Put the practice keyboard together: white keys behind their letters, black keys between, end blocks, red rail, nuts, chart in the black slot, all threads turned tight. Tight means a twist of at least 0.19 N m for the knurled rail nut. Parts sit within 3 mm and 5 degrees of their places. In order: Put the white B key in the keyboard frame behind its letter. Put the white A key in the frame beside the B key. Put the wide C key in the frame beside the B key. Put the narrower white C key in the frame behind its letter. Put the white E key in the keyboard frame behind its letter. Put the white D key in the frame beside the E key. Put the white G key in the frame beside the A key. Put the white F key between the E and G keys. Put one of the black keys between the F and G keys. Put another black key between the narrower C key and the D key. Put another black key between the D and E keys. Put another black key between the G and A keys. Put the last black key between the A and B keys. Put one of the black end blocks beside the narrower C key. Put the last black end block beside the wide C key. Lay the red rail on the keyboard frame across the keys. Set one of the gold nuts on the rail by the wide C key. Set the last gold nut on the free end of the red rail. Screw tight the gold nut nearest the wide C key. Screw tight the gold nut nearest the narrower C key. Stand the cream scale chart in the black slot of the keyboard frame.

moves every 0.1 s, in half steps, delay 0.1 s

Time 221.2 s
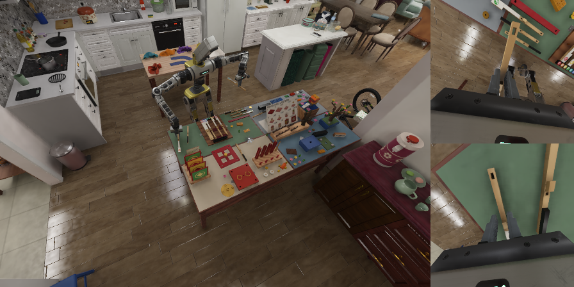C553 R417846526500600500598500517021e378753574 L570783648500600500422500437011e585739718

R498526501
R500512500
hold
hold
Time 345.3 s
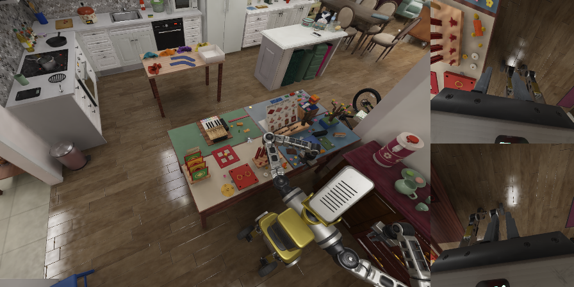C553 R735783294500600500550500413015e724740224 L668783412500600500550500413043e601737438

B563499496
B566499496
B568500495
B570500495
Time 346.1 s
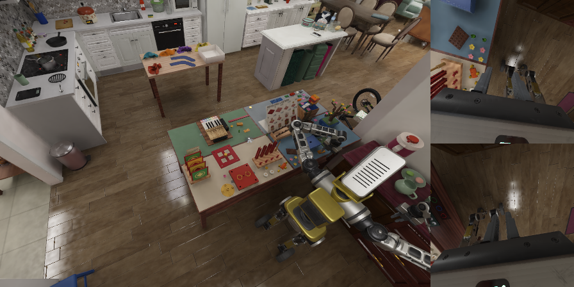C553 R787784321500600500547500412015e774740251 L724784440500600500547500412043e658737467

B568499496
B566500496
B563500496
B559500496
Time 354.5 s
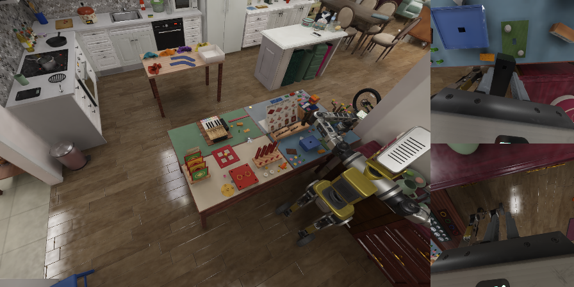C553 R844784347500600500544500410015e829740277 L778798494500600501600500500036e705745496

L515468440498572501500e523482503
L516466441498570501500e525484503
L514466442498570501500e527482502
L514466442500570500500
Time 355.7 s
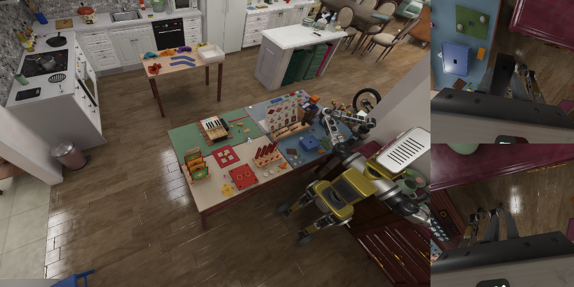C553 R844784347500600500544500410015e829740277 L784783467500600500545500410036e719737497

hold
B500500501
B500500506
B500500512
B500500519
B500500526
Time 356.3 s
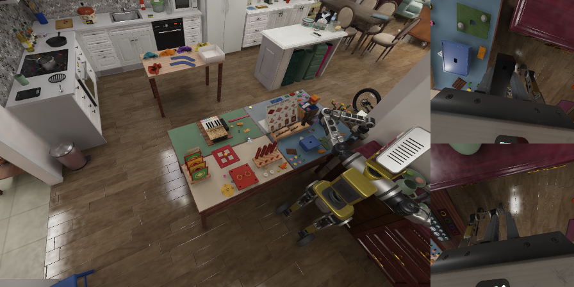C553 R844784349500600500546500411015e832741280 L782783469500600500547500412036e714737497

L498498501 B500500532
B500500537
R499500503 B500500543
B500500549
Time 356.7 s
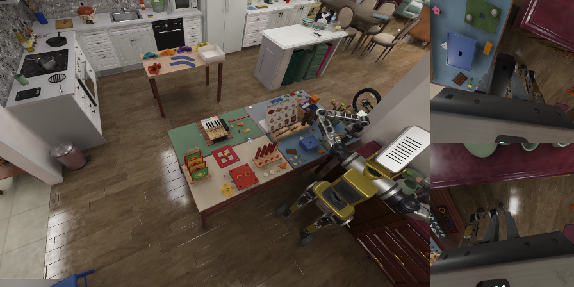C553 R846784361500600500555500417015e841740292 L771783473500600500556500417036e700737493

B500500554
B501500559
L497500499 B501500563
B500500567
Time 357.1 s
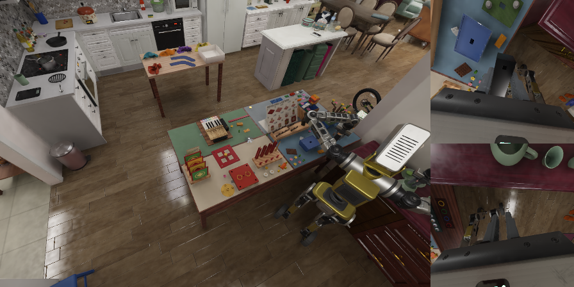C553 R845784380500600500569500427015e853740312 L753783478500600500569500428036e678737485

B500500571
B500500575
B501500577
B501500579
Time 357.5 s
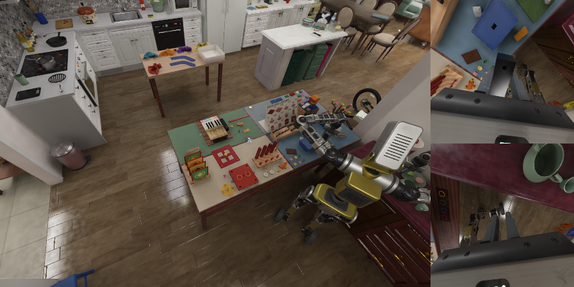C553 R840784404500600500583500444015e863740340 L728784479500600500583500445036e653737469

L500498500 B500500581
R500500500 B500500583
B500500584
B501500584
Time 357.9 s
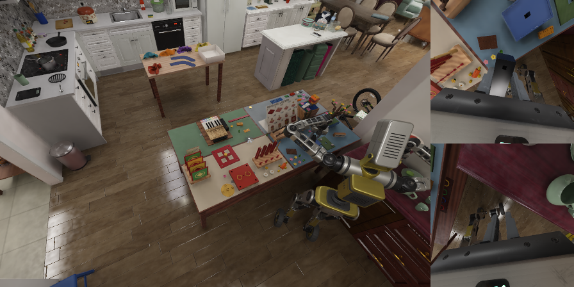C553 R828784429500600500594500467015e866740373 L701783473500600500595500467036e631737445

B501500583
B500500583
B500500582
B501500580
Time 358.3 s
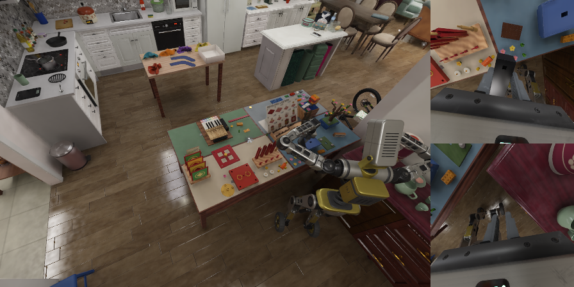C553 R810784451500600500600500492015e861740406 L675783461500600500600500492036e615737416

B501500577
B500500575
B500500572
B500500568
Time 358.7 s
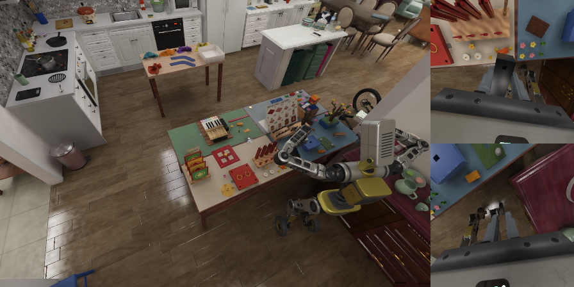C553 R789784466500600500599500516015e849740434 L655783445500600500599500516036e607737387

B500500564
B501500560
B501500556
B500500550
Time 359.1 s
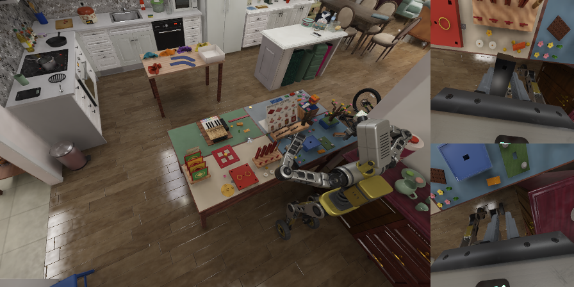C553 R769784475500600500594500534015e834740454 L642783428500600500594500535036e606737363

B500500544
B500500539
L501498502 B500500533
B500500527
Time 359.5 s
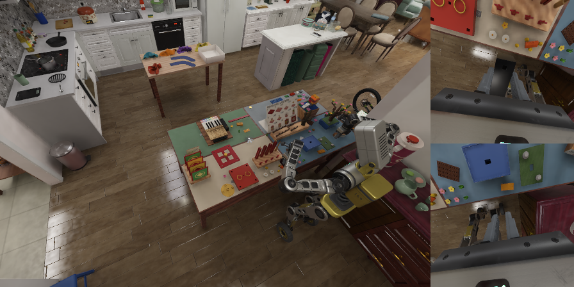C553 R755784478500600500589500546015e823740466 L635783415500600500588500547036e608737348

R502500499 B500500521
B500500514
R503500501 L501500502 B500500508
hold
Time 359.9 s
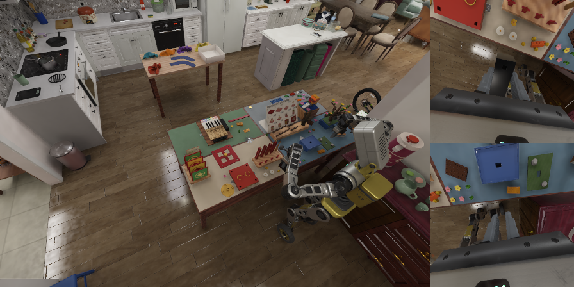C553 R749784479500600500586500551015e819741470 L633783410500600500586500552036e609737342

hold
hold
hold
R503506510503502501521
R508514521503504501500
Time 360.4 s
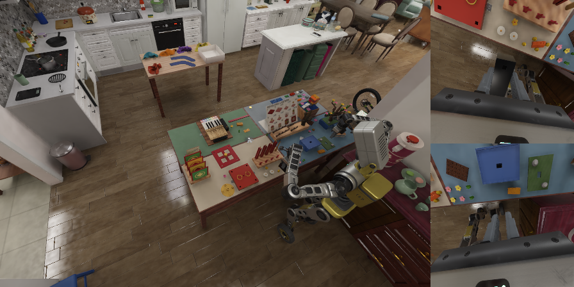C553 R749784479500600500586500551015e819741469 L633783410500600500585500552036e609737342

R516526539505506501500
R522538557511508503500
R528548570514512503500
R531554579514514503500
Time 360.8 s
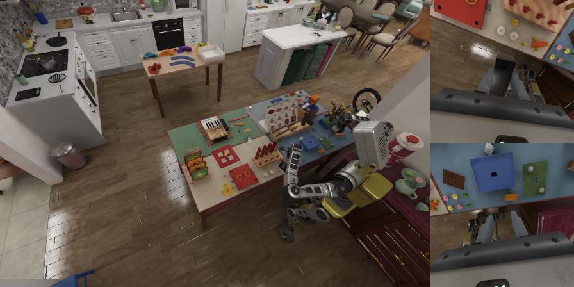C553 R752791489499600506588498547036e823744467 L633783410500600500585500552036e609737342

R532556584515514505500
R532554584516514504500
R533554583516514504500
R532554584516514507500
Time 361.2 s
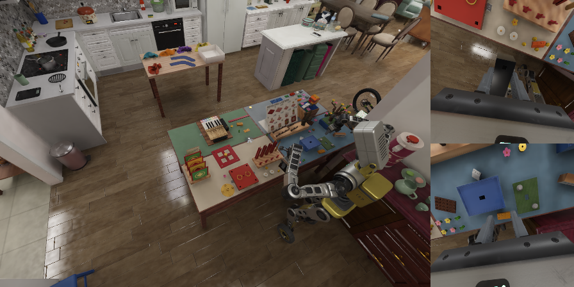C553 R759803507497598517593496536036e825748465 L633783410500600500585500552036e609737342

R532554584516514507500
R532556584516514507500
R528556581514512508500
R524554579513510506500e483508515
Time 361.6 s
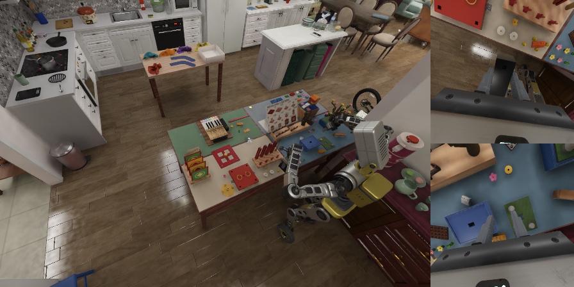C553 R766815526495596528597497526036e825751466 L633783410500600500585500552036e609737342

R518554573512510504500
R510554564510508505500
R504558554
R498556550504502502500
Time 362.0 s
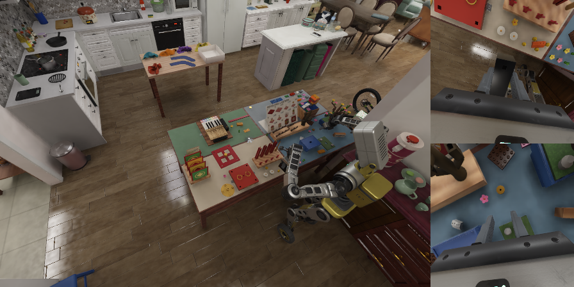C553 R770828541494593535598499520036e818754471 L633783410500600500585500552036e609737342

R494554544
R491548536503502501500
R492536526
R494524517
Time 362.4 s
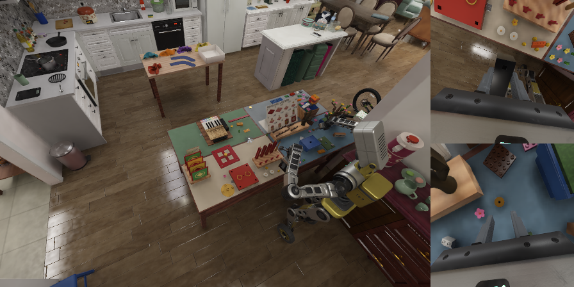C553 R769839550493593537598500519036e810760475 L633783410500600500585500552036e609737342

R496512509
hold
R500500500
hold
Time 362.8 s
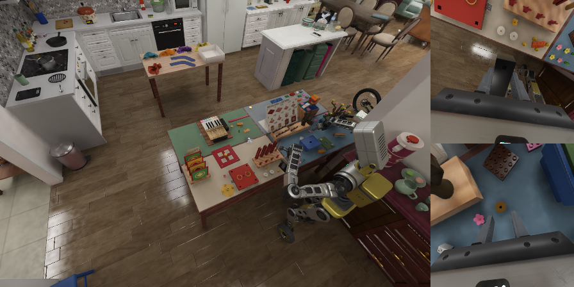C553 R768841551493593537598500519036e808761475 L633783410500600500585500552036e609737342

hold
R499506503
R498514508
R496520512
R495522515
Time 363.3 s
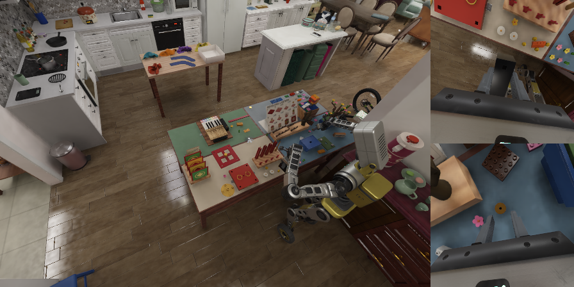C553 R768844553493593537598500519036e805763476 L633783410500600500585500552036e609737342

R495522515
R495520515
R497518514
R499516510
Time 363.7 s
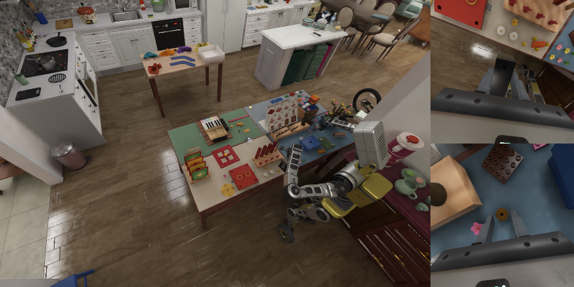C553 R767848556493593537598500519036e800766477 L633783410500600500585500552036e609737342

R499508505
hold
hold
R500500500500500500464
hold
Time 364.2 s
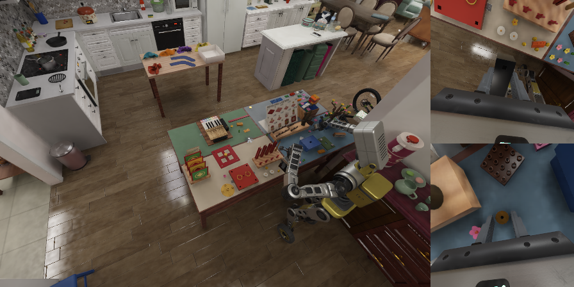C553 R767849557493593537598500519036e799767478 L633783410500600500585500552036e609737342

hold
hold
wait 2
R502490492
R504476484e529474494
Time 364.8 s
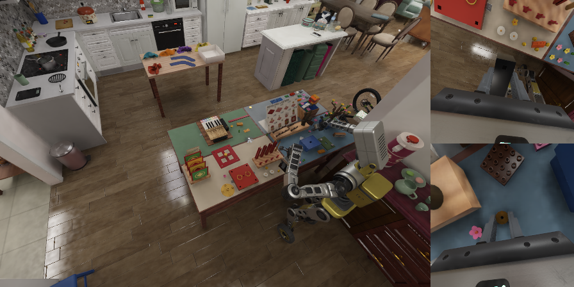C553 R767849556493593537598500519025e800766477 L633784410500600500585500552036e609737342

R509454472e546460491
R509438460e560452483
R511432452498500501500e566460474
R510430447497498499500e563464469
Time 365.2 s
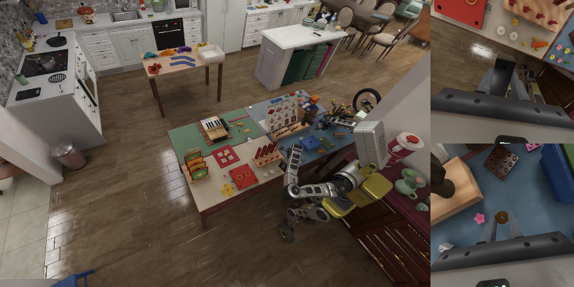C553 R769837548493593537598500519025e812758474 L633784410500600500585500552036e609737342

R504428441496496498500
R497428437495496499500
R488430430491494496500
R480434424488490496500
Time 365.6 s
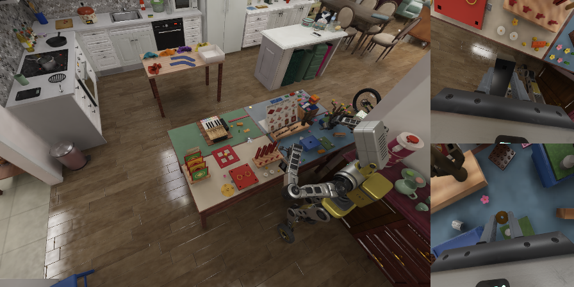C553 R769821534494594533598499522025e823751467 L633784410500600500585500552036e609737342

R473438416487488494500
R468440412484486493500
R465442411481486492500
R464442412483484494500
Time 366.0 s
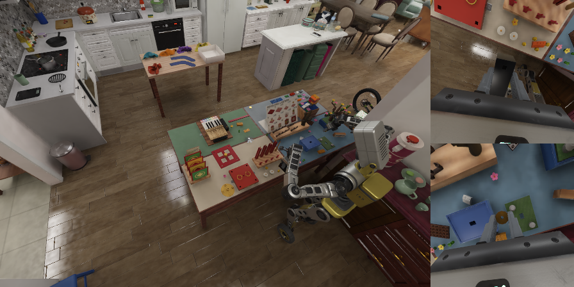C553 R762808515496597523595497531025e826748465 L633783410500600500585500552036e609737342

R464440412483484494500
R465440411483484494500
R465440411483484494500e486480511
R465440411484486496500e482476513
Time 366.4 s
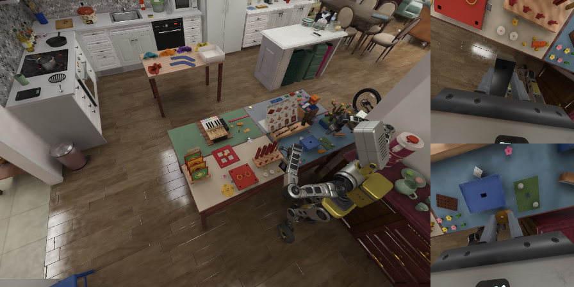C553 R755795496498599511590497543025e824745466 L633784410500600500585500552036e609737342

R467444417484486496500e477476516
R471452429486486497500
R479466450489490497500
R488478468492496498500
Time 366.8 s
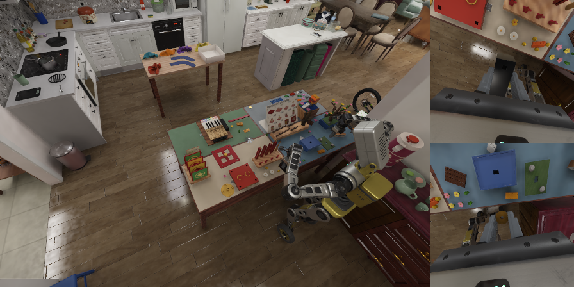C553 R749785481500600502586499551025e820741469 L633783410500600500585500552036e609737342

R493490485496498500500
hold
R500500500
hold
hold
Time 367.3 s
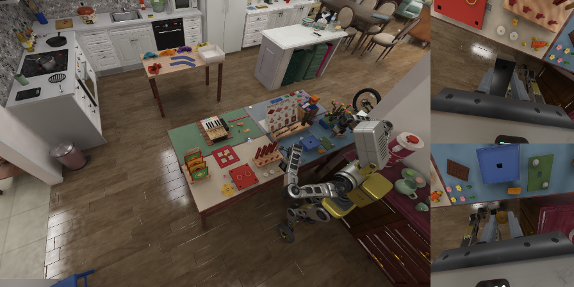C553 R748783479500600500586500551025e819741470 L633783410500600500585500552036e609737342

B500500502
B500500507
B500500515
B500500523
B500500530
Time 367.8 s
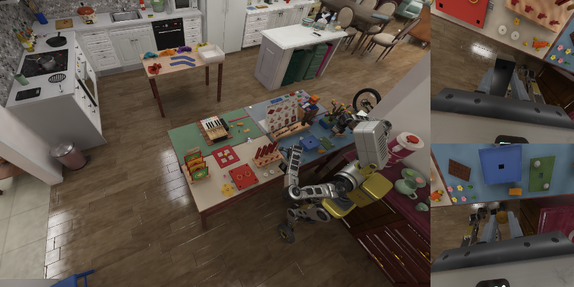C553 R745784480500600500584500554025e815741473 L632783406500600500584500555036e610737336

R499500498 B500500538
L499498498 B501500545
B501500551
R498500501 B500500557
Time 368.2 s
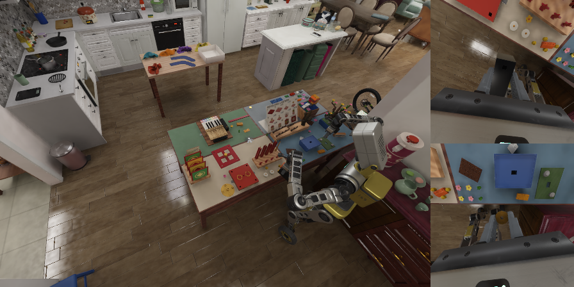C553 R731784480500600500577500564025e800740483 L628783393500600500576500565036e615737320

B500500563
R499498498 L501500497 B500500567
B501500571
R500500500500498500500 B501500575
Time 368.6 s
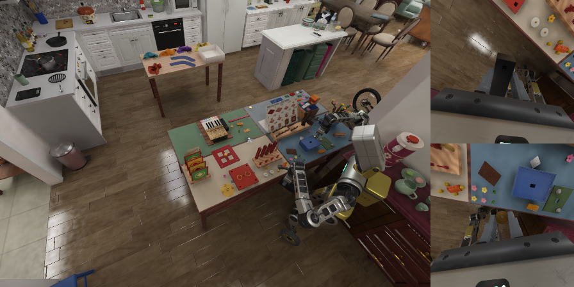C553 R709784477500600500563500578025e775740494 L625784372500600500562500578036e628737296

R500500500 B501500578
B500500580
B500500582
B500500582
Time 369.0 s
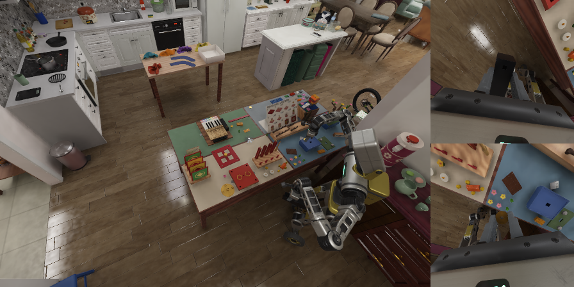C553 R684784468500600500542500591025e744740500 L628784345500600500542500591036e649737273

B501500582
B501500581
B501500579
B500500577
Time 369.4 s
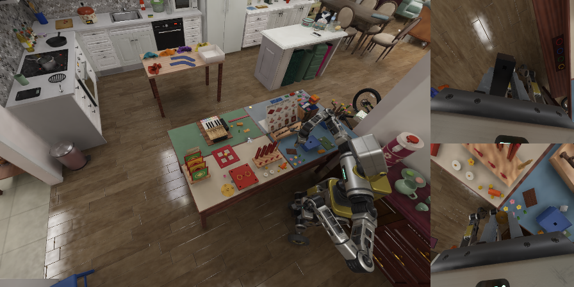C553 R661784452500600500518500598025e711740498 L637784319500600500518500598036e675737254

B500500574
B500500570
B501500565
B501500560
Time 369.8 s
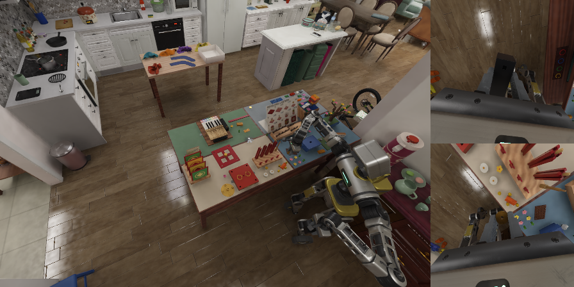C553 R645784433500600500495500600025e684740490 L650784299500600500496500600036e701737244

B501500555
B500500548
B500500541
R501500502 L499498503 B500500535
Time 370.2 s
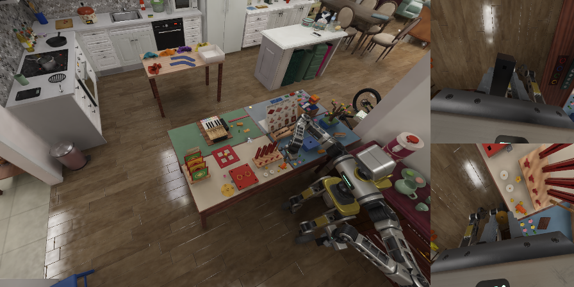C553 R635784418500600500479500598025e666740481 L663784286500600500480500598036e721737241

B500500528
B500500519
R501498502 B500500511
R501500502500502500500 B501500505
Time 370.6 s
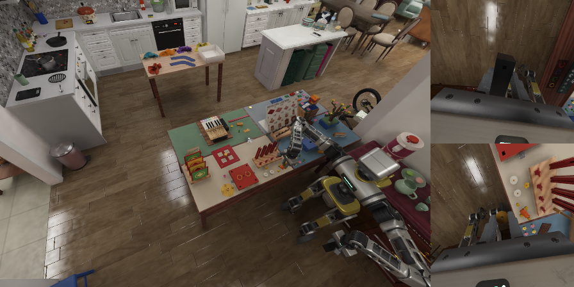C553 R632784410500600500472500596025e659740476 L669783281500600500472500596036e729737240

R501500502 B504500501
B508500501
B514500503
B520500505
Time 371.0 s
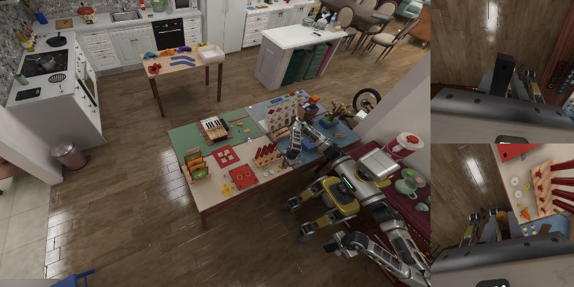C553 R630783409500600500472500596025e656741475 L668783280500600500471500596036e726737239

R497500499 L497500499 B526500506
B531500507
B537501508
B541501509
